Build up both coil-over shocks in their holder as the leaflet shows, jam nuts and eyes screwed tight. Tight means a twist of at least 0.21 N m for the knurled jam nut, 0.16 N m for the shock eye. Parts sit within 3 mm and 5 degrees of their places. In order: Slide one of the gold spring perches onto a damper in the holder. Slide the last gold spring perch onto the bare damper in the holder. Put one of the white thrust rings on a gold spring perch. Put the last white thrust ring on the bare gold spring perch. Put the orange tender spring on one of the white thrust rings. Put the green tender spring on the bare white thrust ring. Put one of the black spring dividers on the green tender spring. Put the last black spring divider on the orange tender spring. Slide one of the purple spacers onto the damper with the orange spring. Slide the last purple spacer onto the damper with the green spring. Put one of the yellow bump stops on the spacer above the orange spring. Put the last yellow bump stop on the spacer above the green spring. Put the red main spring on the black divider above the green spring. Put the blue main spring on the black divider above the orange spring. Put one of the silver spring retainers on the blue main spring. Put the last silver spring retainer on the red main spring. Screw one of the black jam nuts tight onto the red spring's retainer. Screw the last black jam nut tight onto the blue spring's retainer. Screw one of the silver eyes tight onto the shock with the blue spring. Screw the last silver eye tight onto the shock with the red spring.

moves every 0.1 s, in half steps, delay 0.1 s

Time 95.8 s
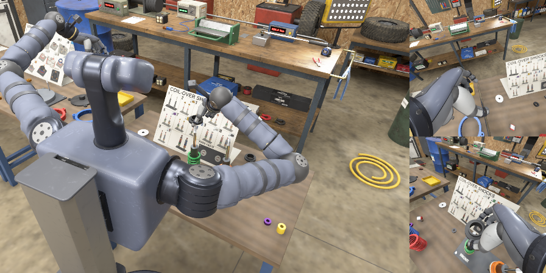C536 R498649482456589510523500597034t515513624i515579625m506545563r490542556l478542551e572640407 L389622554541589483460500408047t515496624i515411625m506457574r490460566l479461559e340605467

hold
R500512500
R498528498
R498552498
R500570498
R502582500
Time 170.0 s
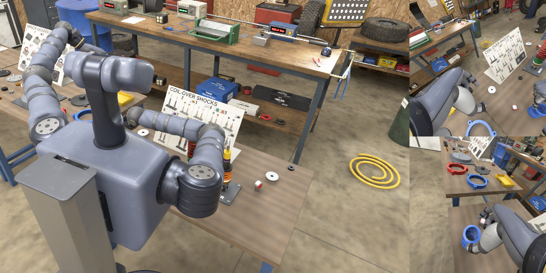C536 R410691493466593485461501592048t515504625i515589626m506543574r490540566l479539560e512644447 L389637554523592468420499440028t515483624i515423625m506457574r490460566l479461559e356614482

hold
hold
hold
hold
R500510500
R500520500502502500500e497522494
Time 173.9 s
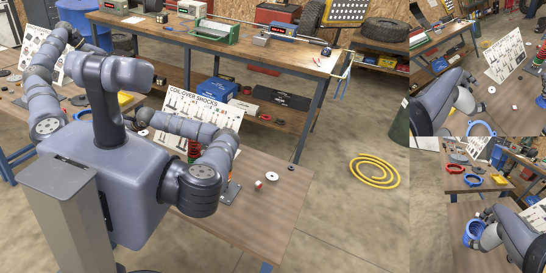C536 R424683486465593487462499593033t515515624i515579625m506545563r490543556l478542551e525646444 L389637554523592468420499440028t515483624i515423625m506457574r490460566l479461559e356614482

R575434466e577466474
R577434466e574464471
R579434466e575464464
R580436468e570462461
R582438469
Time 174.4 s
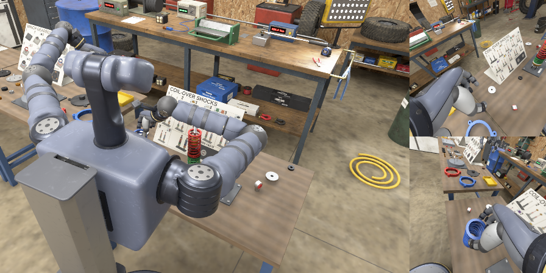C536 R445665477465593487462499593033t515515624i515579625m506545563r490543556l478542551e545636436 L389637554523592468420499440028t515483624i515423625m506457574r490460566l479461559e356614482

R582440469
R584440471
R585440473
R585442475
R587442476
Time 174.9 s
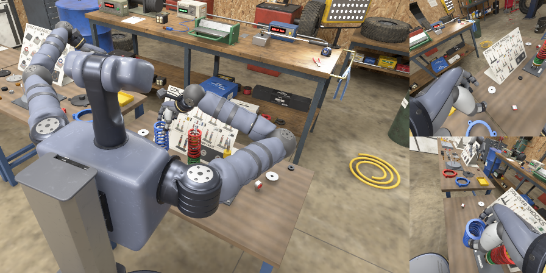C536 R468649469465593487462499593033t515515624i515579625m506545563r490543556l478542551e563628422 L389637554523592468420499440028t515483624i515423625m506457574r490460566l479461559e356614482

R590444478
R590446480e542480429 Le500500502
R593448483e537484432
R595450485e529488436
R596454489e524490441
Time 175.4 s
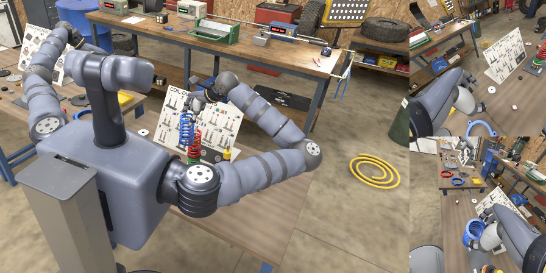C536 R493635463465593487462499593033t515515624i515579625m506545563r490543556l478542551e576624403 L389637554523592468420499440028t515483624i515423625m506457574r490460566l479461559e356614482

R597458495
R600464502 L500498500
R599474507
R591486510
R577496511
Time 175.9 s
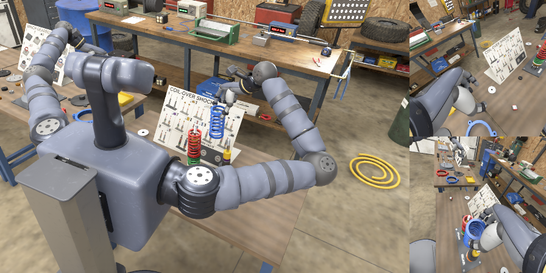C536 R520626463465593486462499593033t515515624i515579625m506545563r490543556l478542551e581623389 L389637554523592468420499440028t515483624i515423625m506457574r490460566l479461559e356614482

R554502507
R533504502
R514502500
hold
R500498498
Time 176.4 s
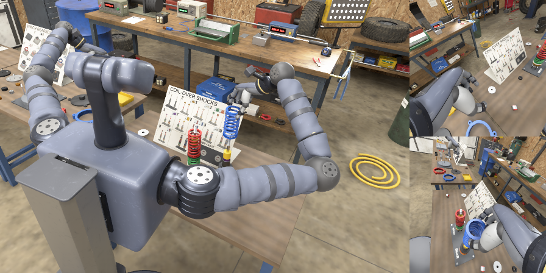C536 R531627464465593486462499592033t515515624i515579625m506545563r490543556l478542551e582625386 L389637554523592468420499440028t515483624i515423625m506457574r490460566l479461559e356614482

hold
hold
hold
hold
hold
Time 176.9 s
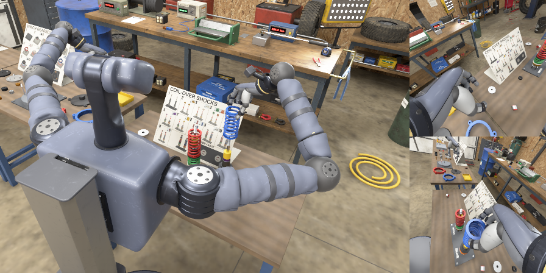C536 R531627464465593486462500593033t515515624i515579625m506545563r490543556l478542551e582625386 L389637554523592468420499440028t515483624i515423625m506457574r490460566l479461559e356614482

R498498500
hold
hold
hold
R500508498
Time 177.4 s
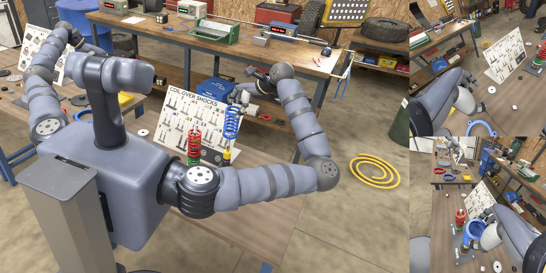C536 R530627464465593486462500593033t515515624i515579625m506545563r490543556l478542551e582625386 L389637554523592468420499440028t515483624i515423625m506457574r490460566l479461559e356614482

R497524496
R497548496e506514475
R499568496
R499578496
R500582498
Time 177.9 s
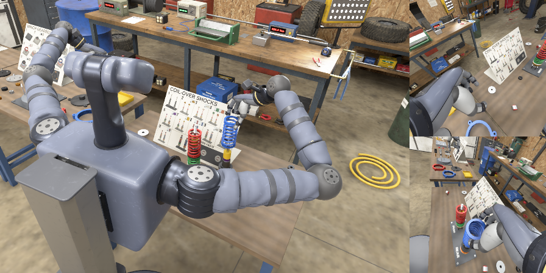C536 R530639463465593486462500593033t515515624i515579625m506545563r490543556l478542551e583628381 L389637554523592468420499440028t515483624i515423625m506457574r490460566l479461559e356614482

R500584500
R500580500
R500566500
R500548498
R500532498
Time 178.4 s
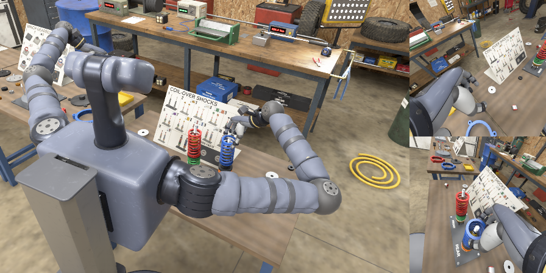C536 R530661463465593486462500593033t515515624i515579625m506545563r490543556l478542551e583636376 L389637554523592468420499440028t515483624i515423625m506457574r490460566l479461559e356614482

R500520500
R500514500
R502510500
hold
R500500498
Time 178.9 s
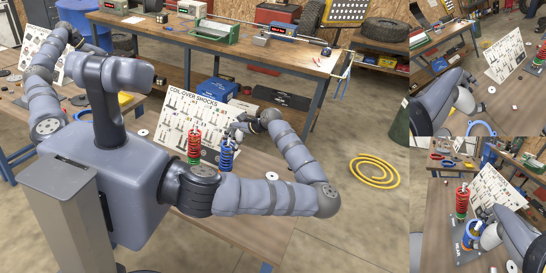C536 R530666463465593486462499593033t515515624i515579625m506545563r490543556l478542551e583638375 L389637554523592468420499440028t515483624i515423625m506457574r490460566l479461559e356614482

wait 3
R500500500t500508499i501493499
Rt499500500i500499500
Rt500498500i500501500
Rt500497500i500503500
Rt500497500i500504500
Rt500493500i500507500m500499503r500499502l500499501
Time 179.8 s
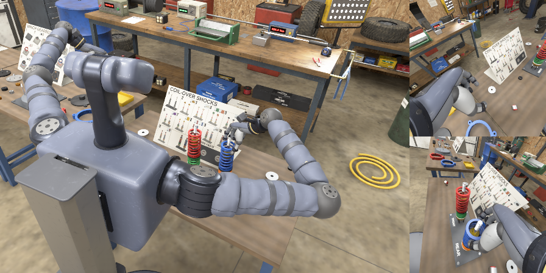C536 R530666463465593486462499593037t515512624i515581625m506545563r490543556l478542551e583638375 L389637554523592468420499440028t515483624i515423625m506457574r490460566l479461559e356614482

Rt500493500i500507500m500499506r500500504l500500503
Rm500500506r500499504l500499504
Rm500500506r500497504
Rm500499505r500498504l501498504
Rm500499504r500499505
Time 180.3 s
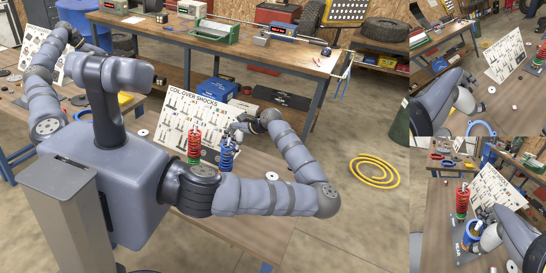C536 R530666463465593486462499593048t515504624i515589625m506544571r490540561l478540555e583638375 L389637554523592468420499440028t515483624i515423625m506457574r490460566l479461559e356614482

Rr500501503l501499503
Rr500500502
Rr500500501l500500501
Rl500500501
R506500501t500498500i500502500
R515502505
R530512511
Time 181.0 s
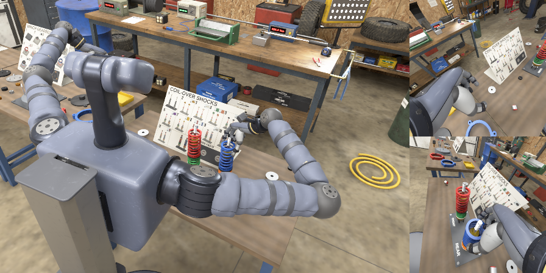C536 R530666463465593486462499593048t515504624i515590625m506543574r490540566l479539560e583638374 L389637554523592468420499440028t515483624i515423625m506457574r490460566l479461559e356614482

R546526516e500502498
R559544522500504500500
R565560523500506498500
R567570523500508498500
R567572525502508498500
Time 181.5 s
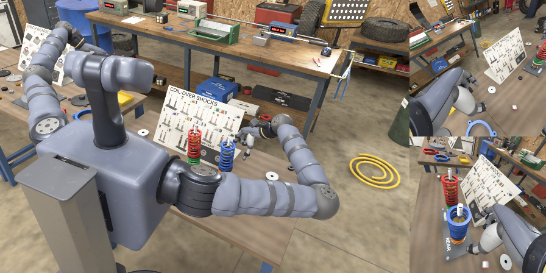C536 R544675468465593487464500593050t515503624i515591625m506543574r490540566l479539560e582640375 L389637554523592468420499440028t515483624i515423625m506457574r490460566l479461559e356614482

R570572526502510498500
R572570526502512498500
R572566526502512498500
R574562525499510496500
R578560527499510496500
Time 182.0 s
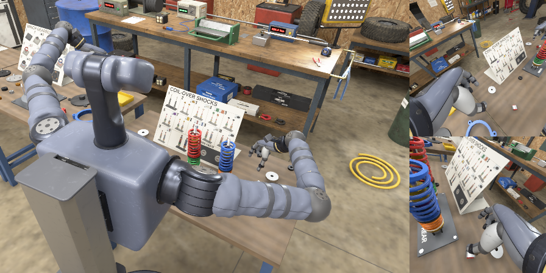C536 R563695475465593491474500596050t515503624i515591625m506543574r490540566l479539560e580647379 L389637554523592468420499440028t515483624i515423625m506457574r490460566l479461559e356614482

R581556530502510498500e484518548
R576550529502508498500e481514554
R567544525502506498500e480510556
R548536518500504498500e479510551
R526528510500502498500
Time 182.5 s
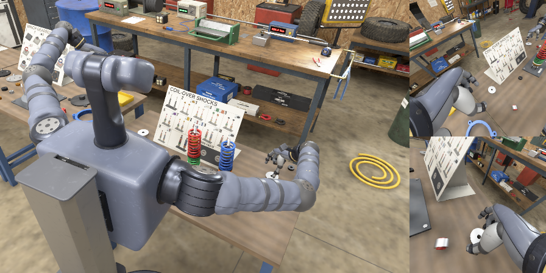C536 R584710483466594494481500598050t515503624i515591625m506543574r490540566l479539560e575652393 L389637554523592468420499440028t515483624i515423625m506457574r490460566l479461559e356614482

R509516504
R502506502
hold
hold
hold
hold
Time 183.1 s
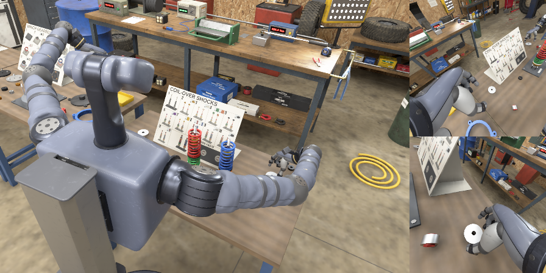C536 R588714484466594494482500598050t515503624i515591625m506543574r490540566l479539560e573654398 L389637554523592468420499440028t515483624i515423625m506457574r490460566l479461559e356614482

R500508500
R500520500
R500528500
R500530500t500504500i500496500
R500528500t500505500i500495500
R500524500t500505500i500495500
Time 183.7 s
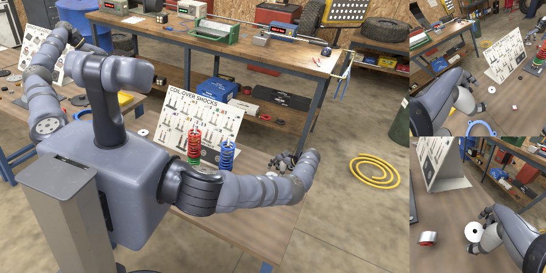C536 R588720484466594494482500598049t515503624i515590625m506543574r490540566l479539560e571656400 L389637554523592468420499440028t515483624i515423625m506457574r490460566l479461559e356614482

R500512500i501497500
R500504500t501508500i501493500m500500498r500500498l500500498
Rt500502500i500498500m500500501r499500500l501500500
Rt500502500i500497500m500500501r500500501
Rt500501500i500497500r500500501l500500501
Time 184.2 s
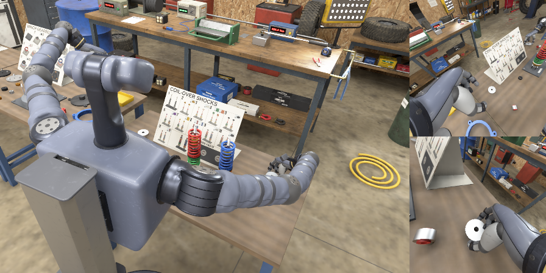C536 R588723484466594494482500598037t515511624i515582625m506543574r490540565l479539559e569657401 L389637554523592468420499440028t515483624i515423625m506457574r490460566l479461559e356614482

Rt500507500i500492500m500500498r500500499l500500499
Rt501513499i501487499m500500497r500500497l500500497
Rt501514498i501486498m500500497
Rt501516498i501485498m500500497r500500497l501501497
Ri501484498m500500497r500500497
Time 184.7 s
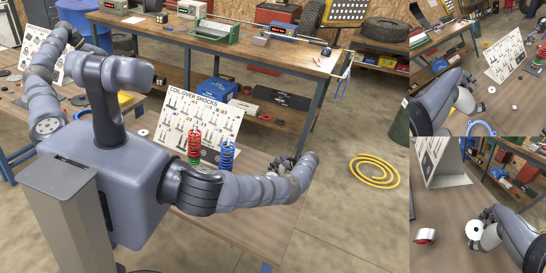C536 R588723484466594494482500598034t515513624i515580625m506544571r490540563l479539557e569657401 L389637554523592468420499440028t515483624i515423625m506457574r490460566l479461559e356614482

Rm500500497r500500497l501501498
Rm500500497r500500497l500500498
hold
Ri502485498m500500497r500501497l500500498
hold
R502498500m500500497l500501498
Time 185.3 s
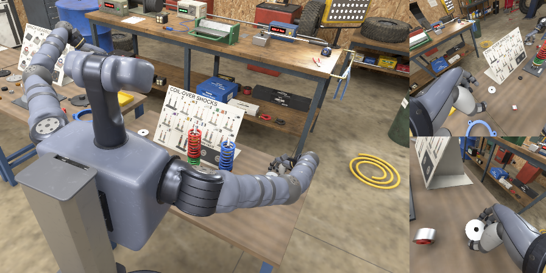C536 R588723484466594494482500598034t515513624i515579625m506544565r490541558l479540553e569657401 L389637554523592468420499440028t515483624i515423625m506457574r490460566l479461559e356614482

hold
Rm500501498r500501499l500501499
hold
hold
R500488500r499501499l500501500
R498472500
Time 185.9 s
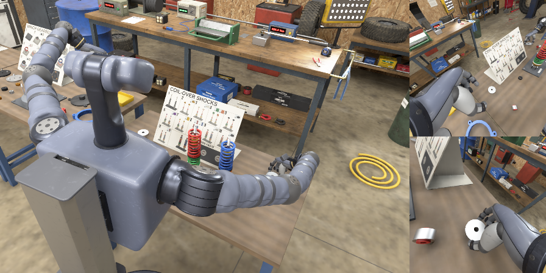C536 R588723484466594494482500598035t515513624i515579625m506545562r490542556l478541551e569657402 L389637554523592468420499440028t515483624i515423625m506457574r490460566l479461559e356614482

R493448497
R487428494
R478412490e534462451
R467404488
R461402485
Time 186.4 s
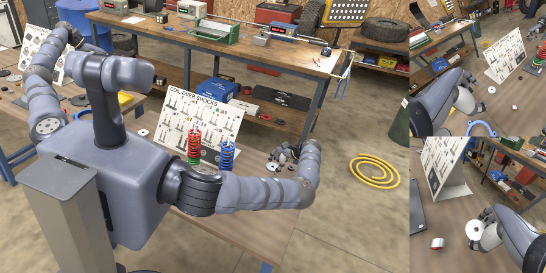C536 R584705483467594494482500598035t515513624i515579625m506545562r490543556l478542551e576651393 L389637554523592468420499440028t515483624i515423625m506457574r490460566l479461559e356614482

R458404483
R454404484
R450406482
R448410481e512466474
R446412479e510464478
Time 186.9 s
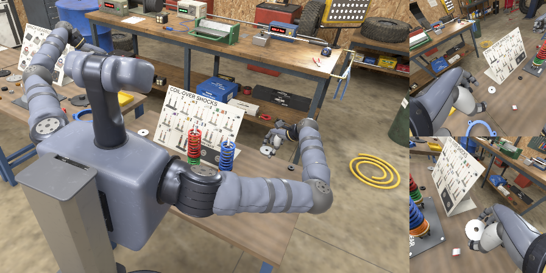C536 R571679479467594494482500598035t515513624i515579625m506545562r490543556l478542551e581642381 L389637554523592468420499440028t515483624i515423625m506457574r490460566l479461559e356614482

R441414478e507470482
R437418477e505472485
R433422477
R428428474
R422436471
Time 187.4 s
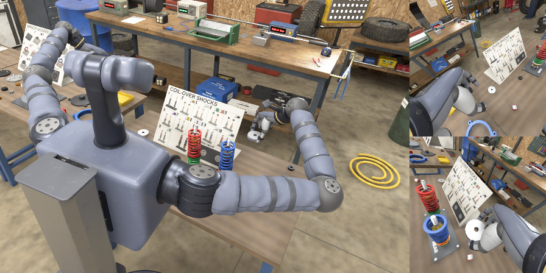C536 R554656472467594494482500598035t515513624i515579625m506545562r490543556l478542551e583633376 L389637554523592468420499440028t515483624i515423625m506457574r490460566l479461559e356614482

R417448470
R419468470
R428488472t503515498i501485498r500501500
R450504481
R472510489
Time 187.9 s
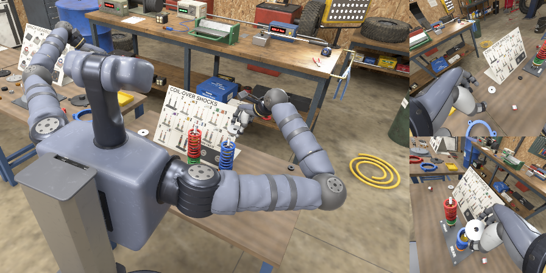C536 R533647464467594494482500598035t516513624i515579625m506545562r490543556l478542551e584630375 L389637554523592468420499440028t515483624i515423625m506457574r490460566l479461559e356614482

R487508496
hold
hold
Rt500515498
hold
hold
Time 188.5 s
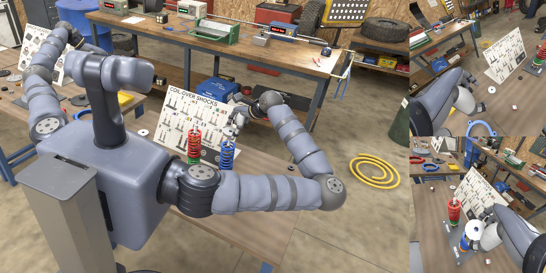C536 R530648464466594494482500598035t516513624i515579625m506545562r490543556l478542551e584630374 L389637554523592468420499440028t515483624i515423625m506457574r490460566l479461559e356614482

R498508498502500498500
R495514497
R497516496
R500516500
R500520500
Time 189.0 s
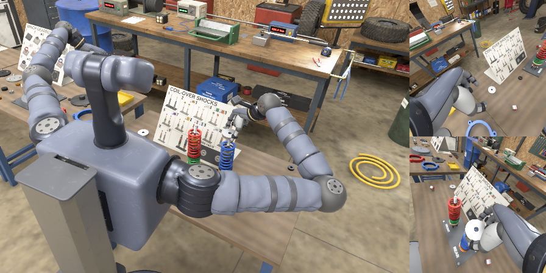C536 R530651463467594494482500598035t515513624i515579625m506545562r490543556l478542551e584631373 L389637554523592468420499440028t515483624i515423625m506457574r490460566l479461559e356614482

R500526500
R502532500
R500532498
R500524498
R500518500
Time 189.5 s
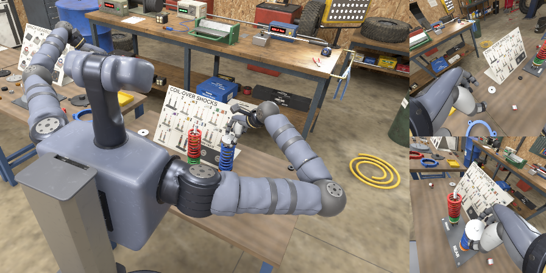C536 R530658463467594494482500598035t515513624i515579625m506545562r490543556l478542551e584633372 L389637554523592468420499440028t515483624i515423625m506457574r490460566l479461559e356614482

R500514502
R500512500e501496496
hold
R500500500
hold
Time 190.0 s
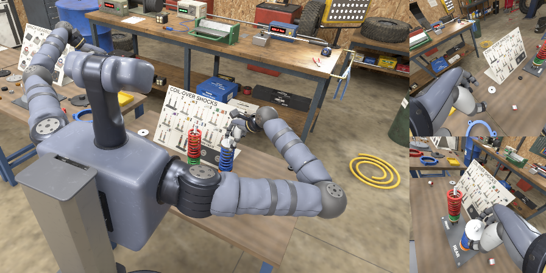C536 R530662464467594494482500598035t515513624i515579625m506545562r490543556l478542551e584633371 L389637554523592468420499440028t515483624i515423625m506457574r490460566l479461559e356614482

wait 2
Rt500508499i501492499
Rt500501500i500499500
Rt500499500i500502500
Rt500498500i500503500
Rt500497500i500503500
Rt500492500i500507500m500499503r500499502l500499501
Rt500493500i500507500m500499507r500500504l501498505
Rt500496500m500498507r500499504l500499503
Rm500500506l501498503
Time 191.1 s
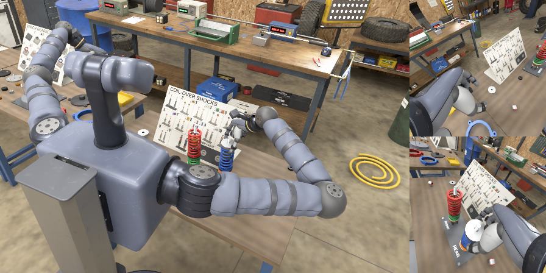C536 R530662464467594494482500598048t515504624i515589626m506543569r490543560l478541555e584633371 L389637554523592468420499440028t515483624i515423625m506457574r490460566l479461559e356614482

Rm500500505r500497504l501498503
Rm500501504r500498504l501499504
Rr500499504
hold
Rr500500502l500500501
hold
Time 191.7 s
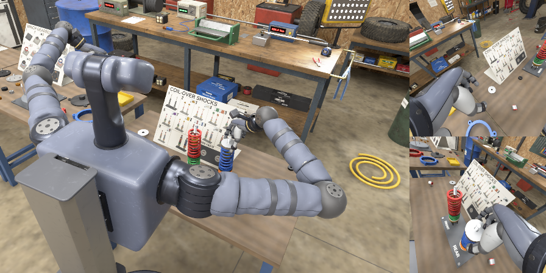C536 R530662464467594494482500598049t515504624i515590625m506544574r490540566l479539559e584633371 L389637554523592468420499440028t515483624i515423625m506457574r490460566l479461559e356614482

R506496501 L504504499t500508500i500491500
R516490501 L512514500t500514500i500486500
R532480494 L523532502
R547466481 L535556504e488520492
R553454458 L543576504502496500500
R547450431500502500500 L545590502502494500500
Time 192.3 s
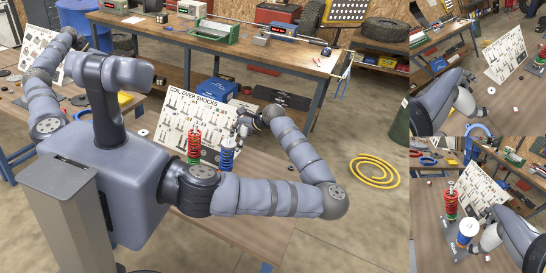C536 R537658462467594494482500598049t515504624i515590625m506544574r490540566l478539560e584631368 L394645555523592468420499440048t515497624i515410625m506457574r490460566l479461559e354617481

R537454412 L543596500502492500500
R529458403500502500500 L545598502504492501500
R527464400500502500500 L545600504504492501500
R524468398498504500500e465478395 L543600504502490502500e502530502
R522470398e455482398 L545600504502490502500e511526504
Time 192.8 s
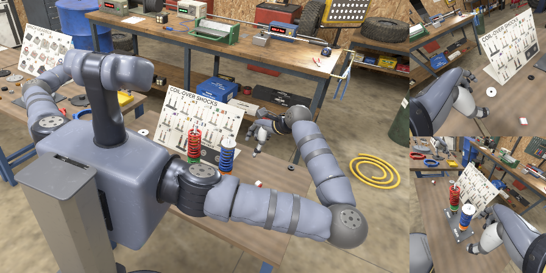C536 R547646439467594496484499599049t515504624i515590625m506544574r490540566l478539560e580623341 L407671556524593471424500435049t515497624i515409625m506457574r490460566l479461559e352628480

R524474396498502500500e448484402 L547596504504490501500
R528476397e438480401 L549596503504490501500
R530480397498502500500e436490412 L549598503502492502500
R531484403498502500500e438498428 L547592504502494502500
R534490415 L543584504502494502500
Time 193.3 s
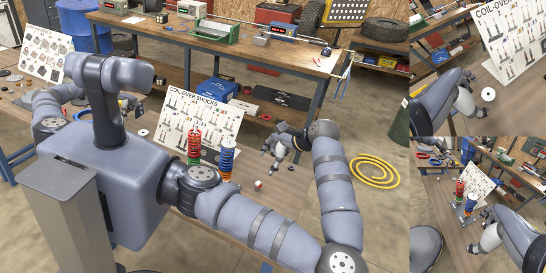C536 R554639410468595496487500599049t515504624i515590625m506544574r490540566l478539560e564619314 L420698557525593475430500428049t515497624i515409625m506457574r490460566l479461559e358637483

R528496432 L531568503
R521498456498500500500 L516544501502498500500
R512500476 L506524501
hold
hold
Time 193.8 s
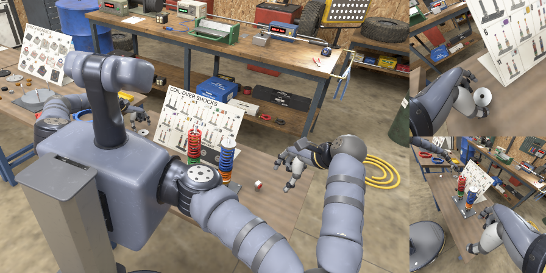C536 R561637394467594496488500599049t515504624i515590625m506544574r490540566l478539560e554619304 L427714557526594477432500426049t515497624i515409625m506457574r490460566l479461559e365645484

hold
L500500500
hold
hold
L500510500
L500520500
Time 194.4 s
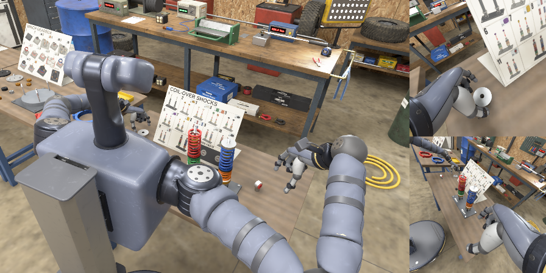C536 R561637394467594496488500599049t515504624i515590625m506544574r490540566l478539560e554619304 L427715557526594477432501426049t515497624i515409625m506457574r490460566l479461559e365645484

L502528500
L502530502t500494500i500506500
L500528502500498502500t500494501i500505501
L500524500t500489500i500509500m500500498r500499498l500500499
L500512498500500500500t500497500i500503500m500499500r500499500l500500501
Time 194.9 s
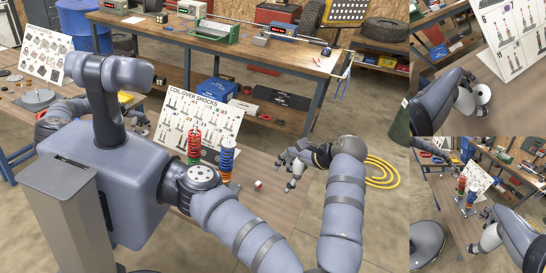C536 R561637394467594496488500599049t515504624i515590625m506544574r490540566l478539560e554619304 L427722558525594477433500426043t515493624i515414625m506457574r490460566l479461559e368649484

Lt500493500i500507500m500500499r500500499l500500499
Lt500503500i500497500m500500501r500500501l500500501
L500500500t500498500i500500499m500500501
Lt500496500i500505500
Lt500490499i501512499m500500497r500500498l501499498
Lt501486499i502515499r500500497
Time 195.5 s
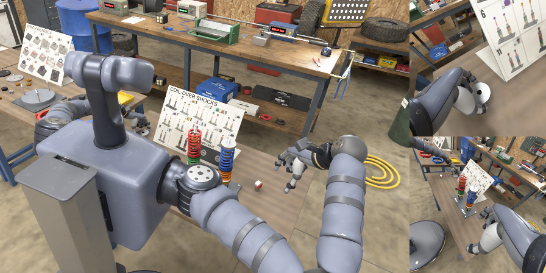C536 R561637394467594496488500599049t515504624i515590625m506544574r490540566l478539560e554619304 L427723557525594477433500426035t515487624i515419625m506456574r490459566l479461560e368650484

Lm500500497r500500497l501500497
Lt501485498i501515498m500500497r500500497l500500497
Lm500500497r500500497
Lm500500497r500500497l500500498
Lm500500497r500500497l500499498
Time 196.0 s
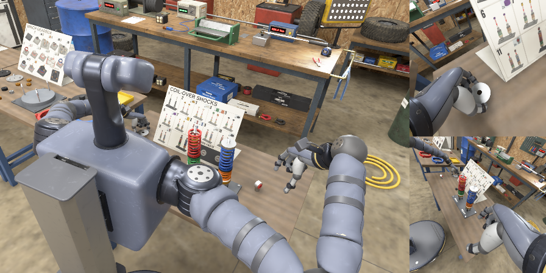C536 R561637394467594496488500599049t515504624i515590625m506544574r490540566l478539560e554619304 L427723557525594477433500426033t515486624i515420625m506456569r490459561l479460555e369650484

L500498500
L500488500m500500497r500499497l500499498
L502474498
L505452493
L512432486m500499498r499499499l500499499e470454501
